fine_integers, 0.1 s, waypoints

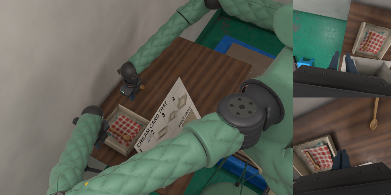R 692 170 99, 0 0 -100, 19 -98 0, 4. L 533 477 212, -1 -1 -100, 26 -96 1, 22. Base. Camera -149 799 1534, 45 -39 -81, -66 -75 -1
69242,17017,9946,31257,2964,-37,400,53319,47651,21238,31040,4171,-109,2162,0,0,0

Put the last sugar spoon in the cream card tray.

73055,12878,8721,31277,2667,-26,700,53291,47735,21204,31048,4175,-101,2162,-2,3,3
